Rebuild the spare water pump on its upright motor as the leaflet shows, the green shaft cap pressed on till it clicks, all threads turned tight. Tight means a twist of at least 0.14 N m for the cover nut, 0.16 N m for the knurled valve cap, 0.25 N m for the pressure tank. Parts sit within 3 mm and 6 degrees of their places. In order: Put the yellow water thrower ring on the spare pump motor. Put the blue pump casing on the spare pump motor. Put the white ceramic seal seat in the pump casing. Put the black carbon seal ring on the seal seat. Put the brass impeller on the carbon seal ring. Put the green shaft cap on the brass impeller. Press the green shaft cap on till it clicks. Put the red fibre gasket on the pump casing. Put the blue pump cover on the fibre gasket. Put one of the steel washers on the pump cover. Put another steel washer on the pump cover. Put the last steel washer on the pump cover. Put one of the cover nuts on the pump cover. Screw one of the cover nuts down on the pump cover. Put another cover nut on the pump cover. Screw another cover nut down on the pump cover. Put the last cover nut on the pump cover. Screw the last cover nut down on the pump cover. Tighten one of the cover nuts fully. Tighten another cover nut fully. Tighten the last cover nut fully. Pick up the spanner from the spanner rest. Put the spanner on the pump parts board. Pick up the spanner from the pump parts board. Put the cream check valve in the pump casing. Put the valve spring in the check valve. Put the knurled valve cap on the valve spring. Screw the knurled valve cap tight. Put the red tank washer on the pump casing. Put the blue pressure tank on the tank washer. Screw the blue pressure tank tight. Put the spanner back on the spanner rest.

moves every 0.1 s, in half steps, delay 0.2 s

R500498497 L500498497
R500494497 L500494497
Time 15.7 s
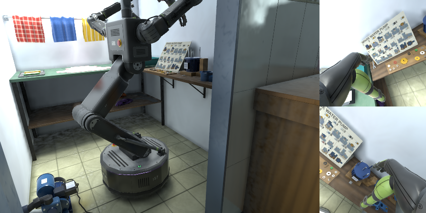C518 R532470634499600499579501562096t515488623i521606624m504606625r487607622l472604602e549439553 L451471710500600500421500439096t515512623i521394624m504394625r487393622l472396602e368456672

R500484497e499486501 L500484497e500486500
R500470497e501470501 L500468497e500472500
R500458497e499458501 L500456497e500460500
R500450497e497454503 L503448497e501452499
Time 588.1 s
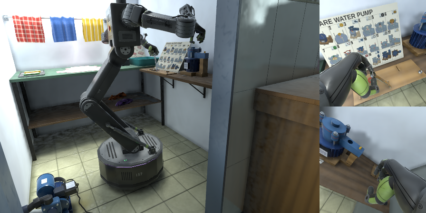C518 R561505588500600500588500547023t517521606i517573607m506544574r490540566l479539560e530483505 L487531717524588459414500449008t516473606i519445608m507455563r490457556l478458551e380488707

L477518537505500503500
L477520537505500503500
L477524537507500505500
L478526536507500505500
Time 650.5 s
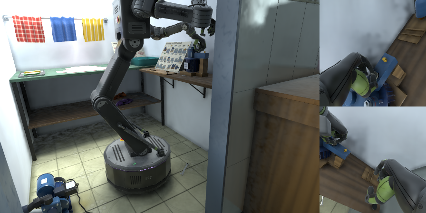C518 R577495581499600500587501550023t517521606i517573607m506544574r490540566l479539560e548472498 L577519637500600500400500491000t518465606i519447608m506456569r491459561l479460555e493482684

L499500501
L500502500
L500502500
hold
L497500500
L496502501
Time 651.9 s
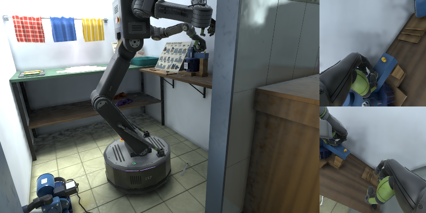C518 R577495581499600500587501550023t517521606i517573607m506544574r490540566l479539560e548472498 L577521637500600500400500491000t518465606i519447608m506456569r491459561l479460555e493483684

L496504498
hold
hold
hold
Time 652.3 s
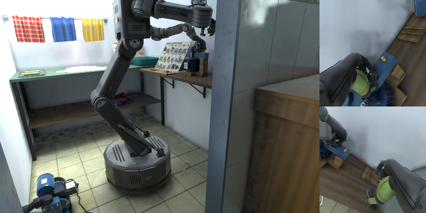C518 R577495581499600500587501550023t517521606i517573607m506544574r490540566l479539560e548472498 L577522637500600500400500491000t518464606i519447607m506456569r491459561l479460555e493483684

Lt500499499i500501499
Lt500499500i500501500
Lt500502500i500498500
Lt500505501i500496500
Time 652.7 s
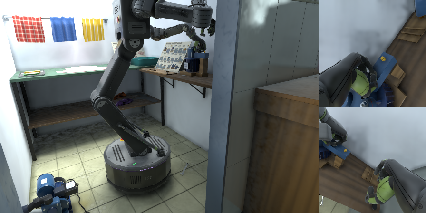C518 R577495581499600500587501550023t517521606i517573607m506544574r490540566l479539560e548472498 L577522637500600500400500491000t518464606i519446608m506456569r491459561l479460555e493483684

Lt500506501i499492500m500500501r500500501l500500501
Lt500503500i499493500m500500503r500500502l500500502
Lt500500499m500500504r500501503l500501503
Lm500500504r500501503
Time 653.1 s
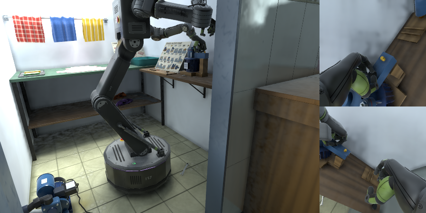C518 R577495581499600500587501550023t517521606i517573607m506544574r490540566l479539560e548472498 L577522637500600500400500491006t518469607i519441608m506456569r491459562l479460555e493483684

Ll500500502
Lm500500502r499500502l500500502
hold
hold
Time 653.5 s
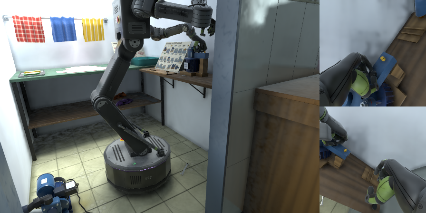C518 R577495581499600500587501550023t517521606i517573607m506544574r490540566l479539560e548472498 L577522637500600500400500491006t518468606i518438608m506457574r490460566l478461559e493483684

L497488503
L497478503
L497468500i499500500
L497460500e508476503
L497448500
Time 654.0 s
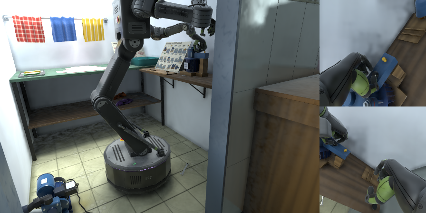C518 R577495581499600500587501550023t517521606i517573607m506544574r490540566l479539560e548472498 L577519637500600500400500491006t518468606i518438608m506457574r490460566l478461560e493482684

L497444500
L497452500
L497462500
L499478501
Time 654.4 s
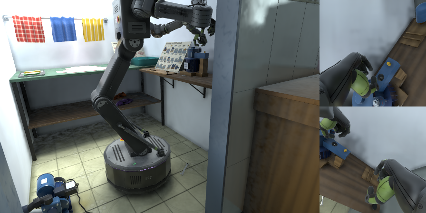C518 R577495581499600500587501550023t517521606i517573607m506544574r490540566l479539560e548472498 L577508637500600500400500491006t518468606i518438608m506457574r490460566l478461560e495476685

hold
L497498500
hold
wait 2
L482494516t500504500i500496500
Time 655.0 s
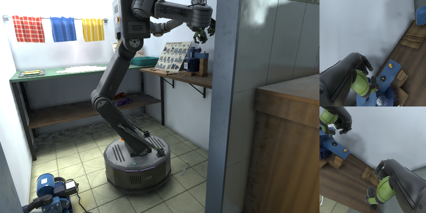C518 R577495581499600500587501550023t517521606i517573607m506544574r490540566l479539560e548472498 L577506637500600500400500491006t518468606i518438608m506457574r490460566l478461560e496475685

L464490535500498500500
L443488556500496500500
L425486570500496500500
L409492581500494500500e411496569
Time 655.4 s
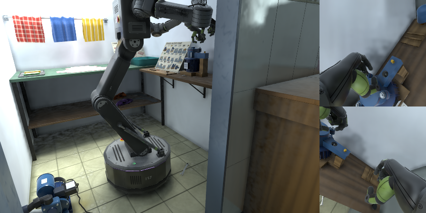C518 R577495581499600500587501550023t517521606i517573607m506544574r490540566l479539560e548472498 L571504644500600500401500489012t518472606i518434608m506457574r490460566l478461560e490475691

L399506585500492500500e393496569
L398534578500490500500e385506557
L399562567499490501500e383510543
L401578554500488503500
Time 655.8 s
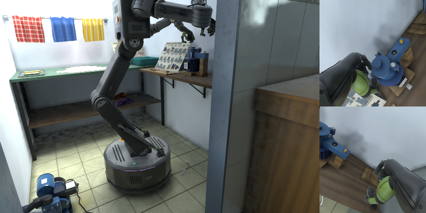C518 R577494581499600500587501550023t517521606i517573607m506544574r490540566l479539560e548472498 L551506661501600500401501484012t518472606i518434608m506457574r490460566l478461560e468476705

L403584544501486501500
L408594520500486500500
L414600497500486500500
L422600476501486501500
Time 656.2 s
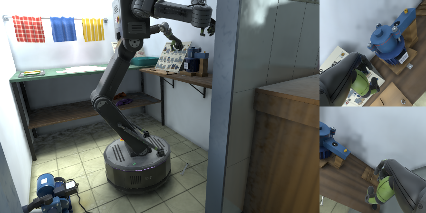C518 R576494581499600500587501550023t517521606i517573607m506544574r490540566l479539560e548472498 L530525670500600500403500474012t518472606i518434608m506457574r490460566l478461560e444478710

L434596468501488501500
L455584471500492500500
L473574481500496500500
L488560492
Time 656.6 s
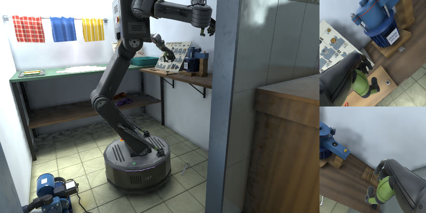C518 R577495581499600500587501550023t517521606i517573607m506544574r490540566l479539560e548472498 L516545665500600500406500466012t518472606i518434608m506457574r490460566l478461560e436485707

L496546498e505514493
L499524499
hold
hold
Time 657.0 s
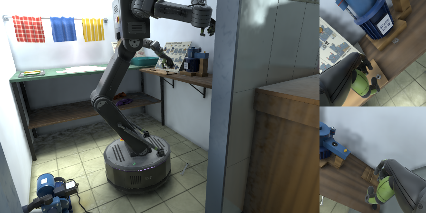C518 R577495581499600500587501550023t517521606i517573607m506544574r490540566l479539560e548472498 L515556664500600500406500465012t518472606i518434608m506457574r490460566l478461560e436489706

hold
L499498501
L499500501
L497514503
L496528504
L496536504
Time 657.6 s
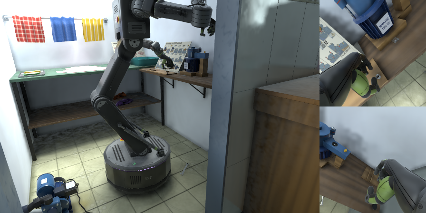C518 R577495581500600500587501550023t517521606i517573607m506544574r490540566l479539560e548472498 L515556664500600500406500465012t518472606i518434608m506457574r490460566l478461560e435489706

L497534503
L499526501
L497518500501498499500
hold
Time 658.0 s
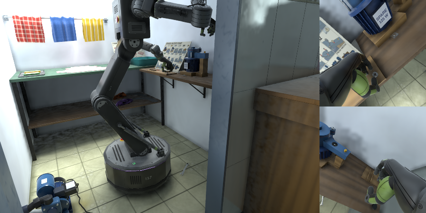C518 R577495581499600500587501550023t517521606i517573607m506544574r490540566l479539560e548472498 L515564665500600500406500465012t518472606i518434608m506457574r490460566l478461560e435492704

hold
hold
Lt500495500i500504500
hold
Li500504500
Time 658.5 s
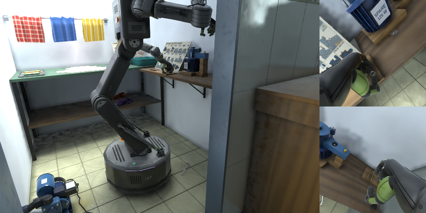C518 R577495581500600500587501550023t517521606i517573607m506544574r490540566l479539560e548472498 L515565665500600500406501465012t518472606i518434607m506457574r490460566l478461560e435492704

Li500504501
Lt500499500i501504501
Lt500503501i501504501
Lt500504500i501505500
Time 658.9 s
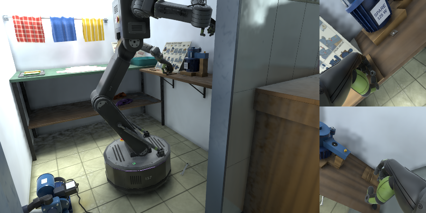C518 R577495581499600500587501550023t517521606i517573607m506544574r490540566l479539560e548472498 L515565665500600500406500465004t518467606i518439607m506457574r490460566l478461560e435492704

Lt500500499i500501499m500500499
Lt500497499i500500499m500500498r500499498l501500498
Lm500500497
Lr500500497
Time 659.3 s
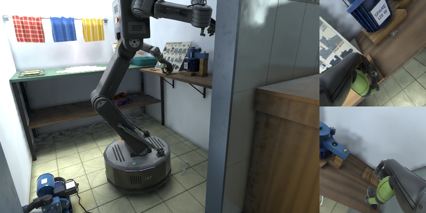C518 R577495581499600500587501550023t517521606i517573607m506544574r490540566l479539560e548472498 L514565665500600500406500465005t518469606i519443607m506457574r490460566l478461559e435492704

Lm500500498r500500498l500499499
Li500500501
Ll500500499
hold
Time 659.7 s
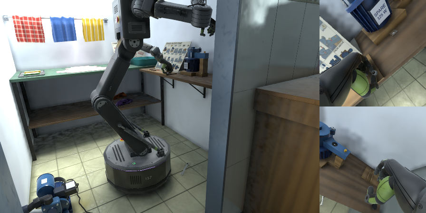C518 R577495581500600500587501550023t517521606i517573607m506544574r490540566l479539560e548472498 L514565665500600500406500465002t518466606i519442607m506457571r490459563l479460557e435492704

L500500497t500499500i499501500
hold
hold
hold
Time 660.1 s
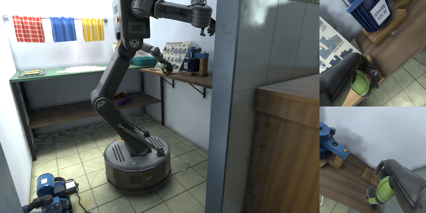C518 R577495581500600500587501550023t517521606i517573607m506544574r490540566l479539560e548472498 L515565665500600500406500465001t518466606i519443607m506457570r490460563l478461556e435493704

L499492499t500499500
L499484499
L500474500i500501500
L500470500
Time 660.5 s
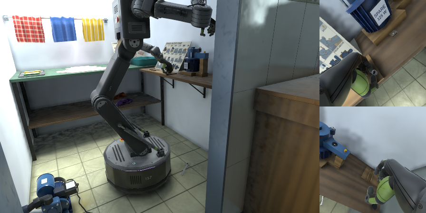C518 R577495581499600500587501550023t517521606i517573607m506544574r490540566l479539560e548472498 L515564665500600500406500465001t518466606i519443607m506457570r490460563l478461556e435492704

L500478500
hold
L499498499
hold
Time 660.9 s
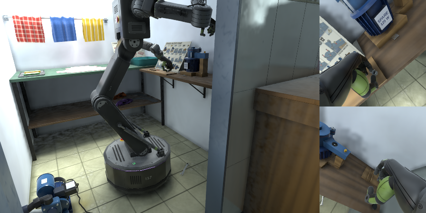C518 R577495581500600500587501550023t517521606i517573607m506544574r490540566l479539560e548472498 L515560665500600500406500465001t518466606i519443607m506457570r490460563l478461556e435490705

L499500499t500499500i500501500
L499512499
L499524499t500496501i501504501m500500504r500500504l500500503
L497524500t500496500
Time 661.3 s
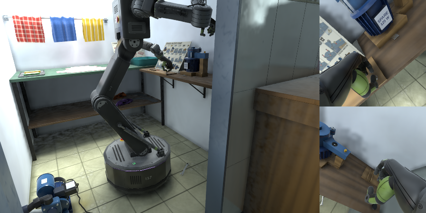C518 R577495581500600500587501550023t517521606i517573607m506544574r490540566l479539560e548472498 L515561665500600500406500465000t518465606i519444607m506457570r490460563l478461556e435491704

L497520500i500504500r500500503
Li500503499l501500501
L497516503
Lt501501504i500502500
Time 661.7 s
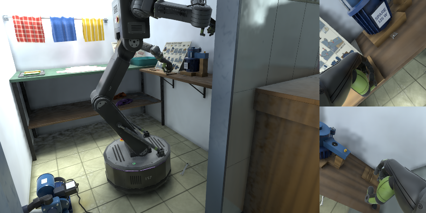C518 R576494581500600500587500550023t517521606i517573607m506544574r490540566l479539560e548472498 L515563664501600500406501465000t517459602i519447608m506457574r490460566l478461559e435492704

Lt501504504i500501499
Li500502499m500500498r500500498l500500498
Lm500500497r500500497
L500498500500500500500l500500498
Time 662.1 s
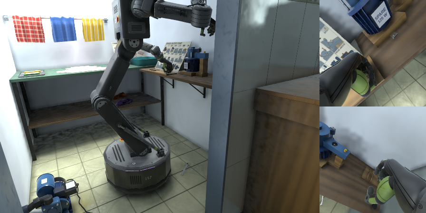C518 R576495581500600500587501550023t517521606i517573607m506544574r490540566l479539560e548472498 L515564664501600500406501465000t517459602i519447608m507457574r490460566l479461559e435492704

Lm500500498r500500498
Ll500500499
Lt500501502i500502499
hold
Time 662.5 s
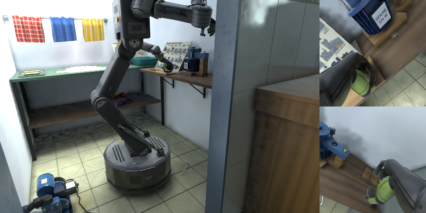C518 R577495581499600500587501550023t517521606i517573607m506544574r490540566l479539560e548472498 L516563664501600500406501465000t517461604i519449608m507457571r490460563l479461557e435492704

L494498500t501498501i501504498
L494488500t502493498i502509495m500500498r500499498l501499499
L497478500t502494498i502507495r500499499
L500470500t501501500i500498498m500500501r500500501l501500500
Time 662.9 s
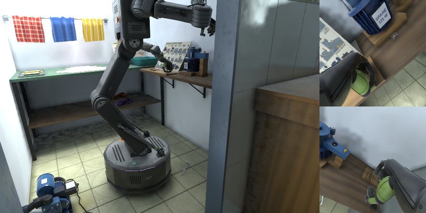C518 R577495581499600500587501550023t517521606i517573607m506544574r490540566l479539560e548472498 L515562664501600500406501465000t517460605i519450607m507457570r490460562l478460557e435492704

L499468499t500508500i498488500m500501503r500501503l500500502
L499470499t500512503i498483501m499500505r500501503
L499476499t499511503m499500502r500500502l500500502
Lt500507501m500499502r500500502
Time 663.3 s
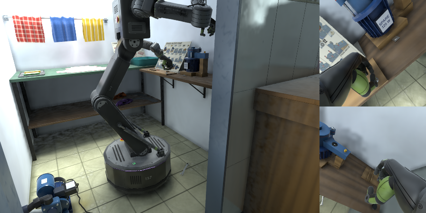C518 R577495581500600500587501550023t517521606i517573607m506544574r490540566l479539560e548472498 L515556664501600500406501465003t518467605i518440607m507457572r490460564l479460558e435490705

hold
Ll500501501
Lt499500500
Lt500500501i500500501
Lt500505508i499493510m499499510
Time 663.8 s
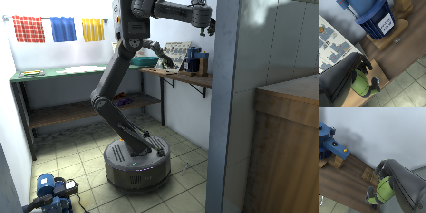C518 R577495581499600500587501550023t517521606i517573607m506544574r490540566l479539560e548472498 L515555664501600500406501465014t517473607i517433609m507456574r490460566l478461559e435489705

Lt502518517i501478517m498490531
Lt501528517i504467515m499462547
Lt501532509i504473506m500447540
Lt497521501i506484499m502450520
Lt497511498m502470503
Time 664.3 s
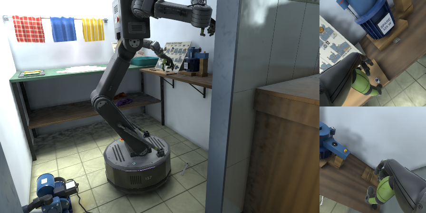C518 R577495581499600500587501550023t517521606i517573607m506544574r490540566l479539560e548472498 L515555664501600500406501465073t519500625i520400626m505425622r490460566l478461559e435489705

Lt497505498m501486499
hold
hold
hold
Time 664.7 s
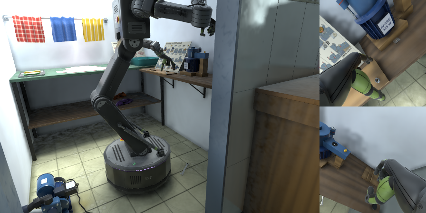C518 R577495581499600500587501550023t517521606i517573607m506544574r490540566l479539560e548472498 L515555664501600500406501465096t515512623i524395624m507394625r490460566l478461559e435489705

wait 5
Lt500496502i500502501m500503501
Lt500481502i500512501m500513500
Lt500482502
Lt500487500i500511500m500511500
Lt500491499i500510499m500512500
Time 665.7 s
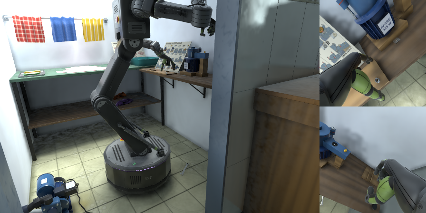C518 R577495581499600500587501550023t517521606i517573607m506544574r490540566l479539560e548472498 L515555664501600500406501465085t515502625i524403626m507402625r490460566l478461559e435489705

Lt500488500i500511500m500512500
Lt500485500i500511500m500512500
Lt500488500i500512500m500512500
Lt500491500i500512500m500512500
